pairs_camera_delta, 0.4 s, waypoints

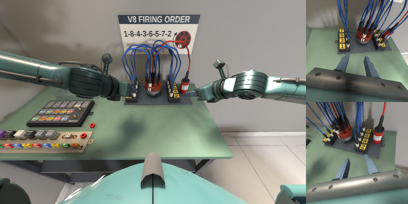R 182 -44 469, -37 1 93, 88 -33 35, 44. L -106 -53 440, 23 -4 97, 96 20 -22, 44. Base. Head 0 43. Camera 460, 0 -73 -68

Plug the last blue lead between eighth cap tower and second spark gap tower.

R: position x=-14 y=+6 z=-33 rotation rx=-0.5 ry=+2.7 rz=+1.9 | L: position x=-55 y=+11 z=-5 rotation rx=-0.4 ry=+5.6 rz=+5.1 | base forward=+0 left=+0 turn_left=+0.0
